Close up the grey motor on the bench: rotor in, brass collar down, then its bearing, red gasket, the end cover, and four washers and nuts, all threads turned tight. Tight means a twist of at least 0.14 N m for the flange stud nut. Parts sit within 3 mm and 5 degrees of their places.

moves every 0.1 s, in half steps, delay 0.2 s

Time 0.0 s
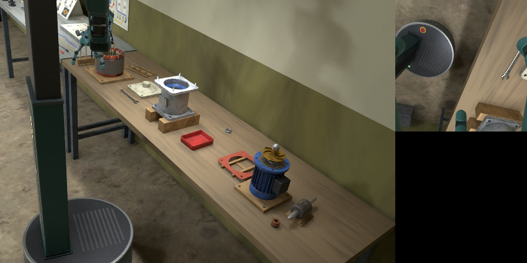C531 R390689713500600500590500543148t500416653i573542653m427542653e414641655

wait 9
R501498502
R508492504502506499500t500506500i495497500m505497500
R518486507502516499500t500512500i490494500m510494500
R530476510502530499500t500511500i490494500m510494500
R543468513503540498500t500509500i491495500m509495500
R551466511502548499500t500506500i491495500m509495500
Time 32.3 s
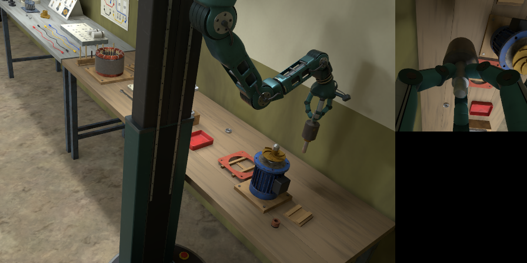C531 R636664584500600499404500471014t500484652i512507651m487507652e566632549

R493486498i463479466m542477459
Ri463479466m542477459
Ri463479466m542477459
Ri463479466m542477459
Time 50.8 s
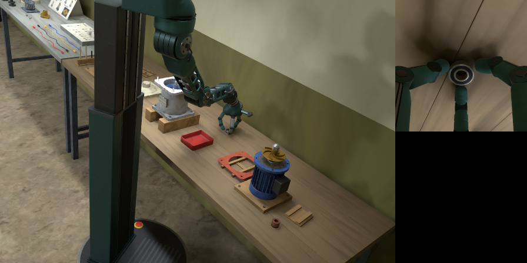C531 R571742676500600501416500446039t500474653i525514652m476514653e521669612

Rt500503500i496498500m505497500
Rt500508496i491495496m510494495
Rt500521488i474485484m526485483
Rt500533479i462478470m539478469
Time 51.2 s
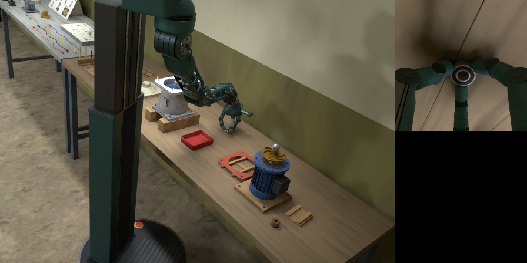C531 R572741676500600501416500446031t500479654i522513653m479512653e521669612

Rt500534477i459477466m541477465
R499492498i460477467m540477466
R499482498
R500466500
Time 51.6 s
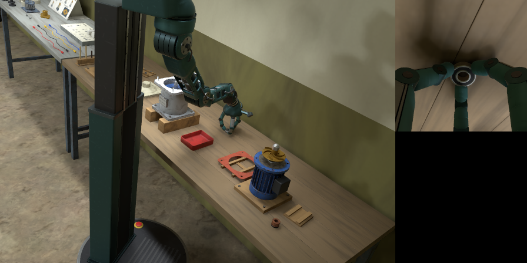C531 R571742676500600500416500446027t500481652i521512651m481511652e521669612

R500456500
R500462500
R500474500
R500486500
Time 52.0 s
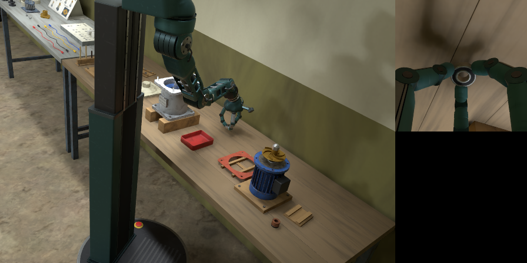C531 R571734675500600501416500446027t500481651i521512651m481511652e521670611

hold
hold
hold
R497488502
R493474508499498498500
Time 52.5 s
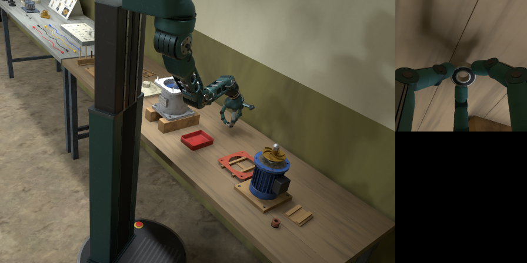C531 R571732675500600500416500446027t500481651i521512651m481511652e520670611

R487452513499496498500
R482430516500496500500
R477414520498494501500
R473408524498494501500
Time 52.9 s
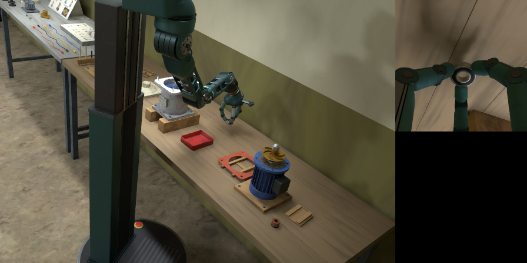C531 R570726677501600500417501445027t500481651i521512651m481511652e520670611

R467406523498494501500
R464408522500492500500
R459410522500490500500
R454410523498492501500
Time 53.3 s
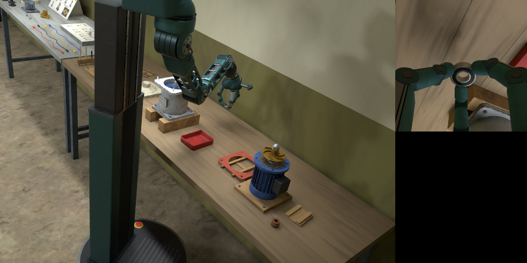C531 R564707682500600500419500441027t500481651i521512651m481511652e519667616

R449414519498492501500
R442420520498490501500
R433426518498486501500
R427432516500486503500
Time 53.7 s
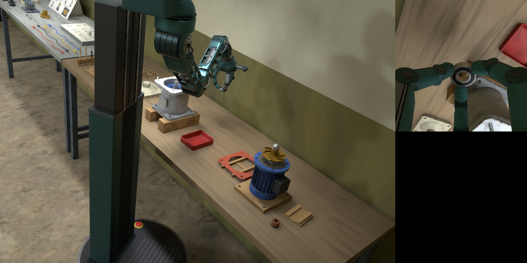C531 R554687686501600500423500436027t500481651i521512651m481511652e517662623

R417444511501484502500
R410454508500482500500
R405472505500482500500
R401490503500480500500
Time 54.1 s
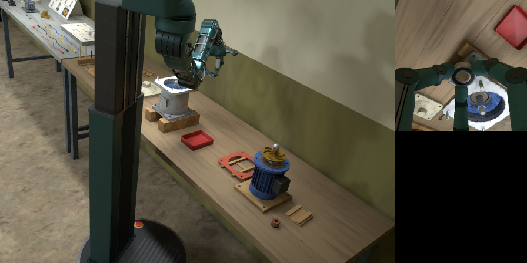C531 R538673690500600500431500428027t500481651i521512651m481511652e511658629

R401508496498478501500
R403520489498478501500t500532479m541478466
R412528484500480500500
R425532482501484502500
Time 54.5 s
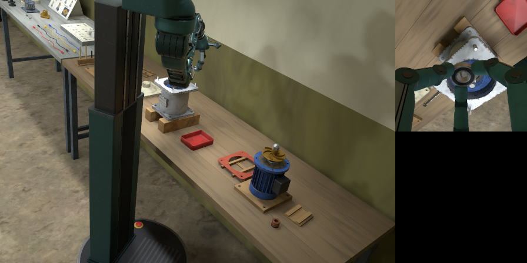C531 R517670690501600500442500418027t500481651i521512651m481511652e500660630

R449524483501488502500
R470514488
R486506495500496500500i460478467m541478465
R497504500498498501500i460478467m541478465
